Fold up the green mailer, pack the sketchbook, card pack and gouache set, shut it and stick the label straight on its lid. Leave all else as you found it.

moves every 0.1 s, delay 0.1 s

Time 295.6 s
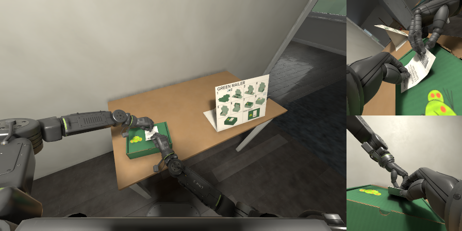C549 R473638329435552556499426568000t511535604i519542604m503544605r491536547l482535542e562627244 L467643346520598507408521467000t511458601i517462603m503459603r489458602l476427592e396567288 E500549

Rt499500500i498500500m499499500 Li499515492
Rt499499500i498501500m499501500 Lt505481489i499511495m502507498
Rt499498500i498502500m499501500 Lt503489494i500507498m501504500
Rt500498500i500502500m499502500 Lt501497498i501502500m501502501l500499500
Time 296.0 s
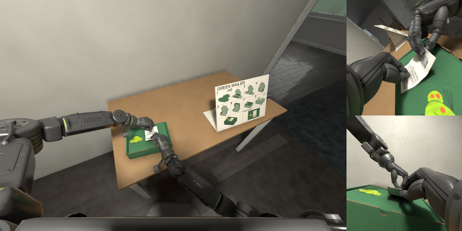C549 R473638329435552556499426568000t510534604i517543604m504545605r491536547l482535542e562627244 L467643346520598507408521467000t511456601i517462604m503459603r489458602l477429592e396567288 E500549

Rt500498500i499503500m499503500 Lt499505501i501498501m499500502
Rt501490500i500510501m500509500r500499503l500499503 Li500498501
Rt502484500i501514501m501512500 Lt499503500l501499500
Rt503484500i502511501r500499506l501498505 Lt499503500
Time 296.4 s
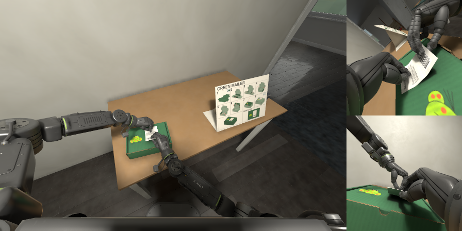C549 R473638329435552556499426568005t510531604i516547604m503549605r491536547l482535543e562627244 L467643346520598507408521467000t512460601i519460605m503460604r489458602l476428592e396567288 E500549

Rt505487500i503506501m501505500l500499502
Rt506491500m501502500l501498503 Lt498502500i501498501m499498502l500499500
Ri501501500r500500502l501499502 Lt498502500m499497502
Rt506496500r500500502l501499502
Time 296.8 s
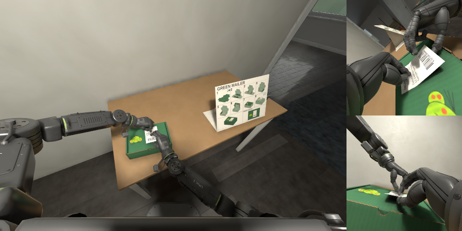C549 R473638329435552556499426568029t511517604i519558605m504559605r491534553l482533547e562627244 L467643346520598507408521467000t512461601i520460605m503461603r489458602l477426592e396567287 E500549

Rt501502500i500501500 Ll500499500
Rt498506501l500500501 Lt498503500
Rt497506501r500499501
R502499494 Ll501500500
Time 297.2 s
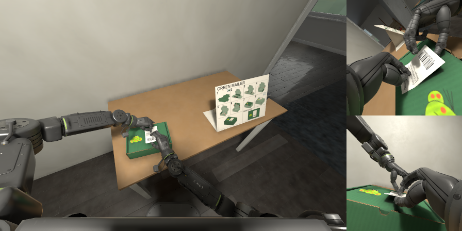C549 R473638329435552556499426568031t515515604i520559605m505559605r491534555l482532549e562627244 L467643346520598507408521467000t512460600i520459605m503461603r489458602l476425592e396567288 E500549

R506497483
R512495474t500501500 Li501498501
R519492472e524498480
R529489475
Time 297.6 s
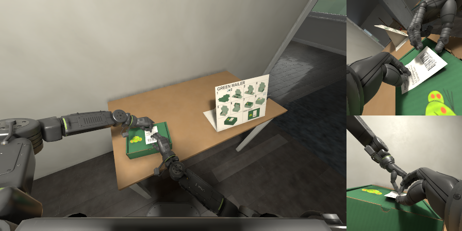C549 R475637325435552556499426568028t513519605i520559605m505559605r491533555l482532549e564627241 L467643346520598507408521467000t512461600i520459605m503461603r489458602l476425592e396567288 E500549

R540486480
R550484484
R554483487
R546485490500500501500e544482488
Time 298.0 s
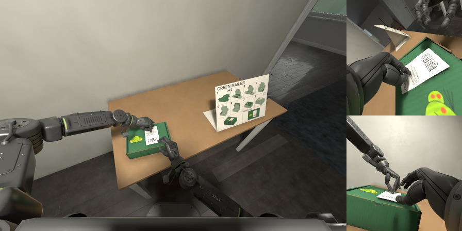C549 R487633317435552555499427568027t513519605i520559605m505559605r491533555l482532549e577625234 L467643346520598507408521467000t512461600i521458605m503461603r489458602l476425592e396567288 E500549

R528490494 Le499509496
Li500499500e498520491
Le497527486
Li500499500m499496503e498530485
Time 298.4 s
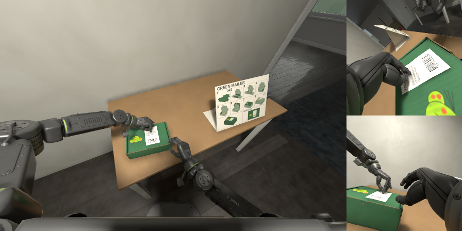C549 R499629314435552555499427568027t513519605i520559605m505559605r491533555l482532549e588620231 L467643346520598507408521467000t512461600i521459605m503462603r489458602l476425592e395570287 E500549

Le500531484
R501500500 Le502532484
L500503499e504533483
Le506534483
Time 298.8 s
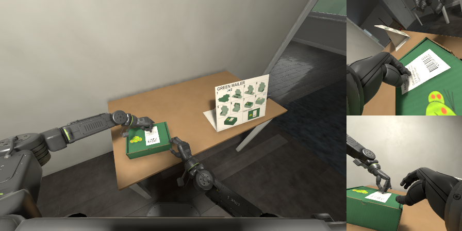C549 R499629314435552555500427568027t513519605i520559605m505559605r491533555l482532549e588620231 L467643346520598507408521467000t512462600i520459605m503462603r489458602l476425592e395579281 E500549

Le509535483
R512496497 L501502494e508531483
R530491493 L502502487t498502500e502521483
R535489492 L505502479499497502500i501498501
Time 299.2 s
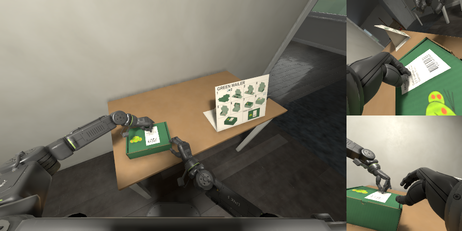C549 R500629314435552555500427568027t513519605i520559605m505559605r491533555l482532549e589620230 L467643346520598507408521467000t512462600i520459605m503461603r489458602l476425592e397590276 E500549

R524492494 L508502472498492504500m499496503
R510496497 L511502468497487506500
L511502467496485506500t497502500
L511502469496485505500
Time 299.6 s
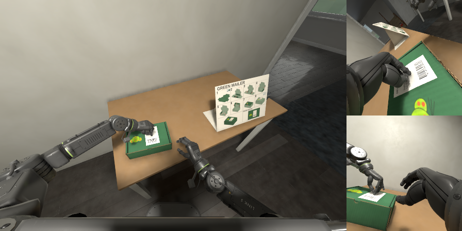C549 R508626313435552555500427568027t513519605i520559605m505559605r491533555l482532549e597615228 L469643338515599507410517459000t512462600i521458606m503461604r489458602l477425592e394591271 E500549

L510501473497487505500m499497502
L510501480498490504500
L510501488t497501501i500501500
L511500495499497501500i499501500
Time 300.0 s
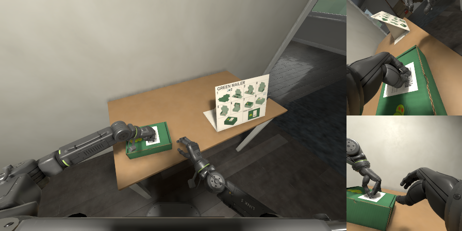C549 R509626313435552555500427568027t513519605i520559605m505559605r491533555l482532549e597615228 L472643329508599506417510445000t511463599i521458606m502460604r489458602l477425592e393592267 E500549

L513500500
L512500503
L510500506
L503500512i499501499m500498501
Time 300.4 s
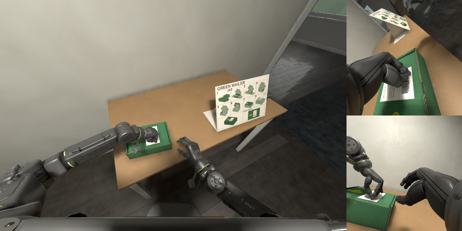C549 R509626313435552555500427568027t513519605i520559605m505559605r491533555l482532549e597615228 L476643329507600505418509443000t511463600i520459605m502460604r489458602l477425592e395594268 E500549

L498500520
L494500529
L492500533
L491500534
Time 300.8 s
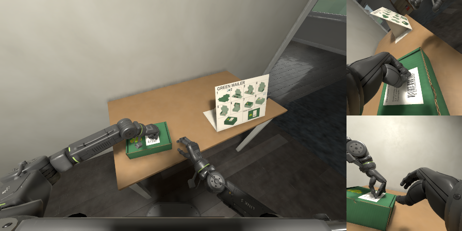C549 R509626313435552555500427568027t513519605i520559605m505559605r491533555l482532549e597615228 L476643335507600505418509443000t511463601i519460605m503461604r489458602l477425592e397594272 E500549

L490500531
L491500524m499497502
L491501515
L488501506
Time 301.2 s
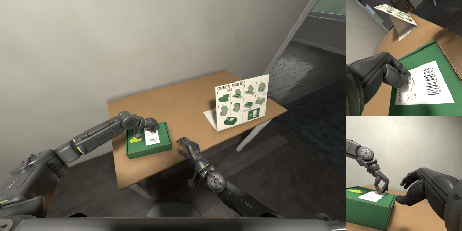C549 R509626313435552555500427568027t513519605i520559605m505559605r491533555l482532549e597615228 L473643345508600505418509443000t511464601i519460605m503461604r489458602l477425592e400593277 E500549

L482501499
L477502495
L475502493
L479502492
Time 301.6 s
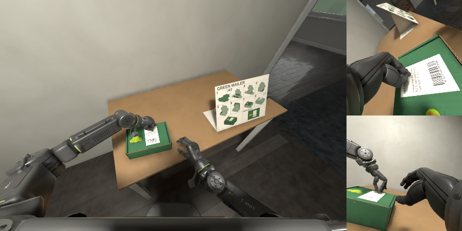C549 R509626313435552555500427568027t513519605i520559605m505559605r491533555l482532549e597615228 L468642347507600505418509443000t510463600i519461605m502459605r489458602l477425592e398592276 E500549

L486502490t499500500
L494502485
L501503478
L505503470
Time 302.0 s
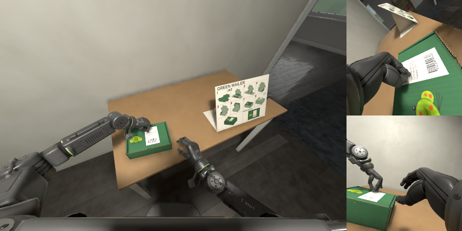C549 R509626312435552555500427568027t513519605i520559605m505559605r491533555l482532549e597615228 L463642344508600505418509443000t509464601i519461604m502458606r489458602l477425592e394590272 E500549

L508503464m500501500
L509503461
L510502461t500499500i500499500
L508502468
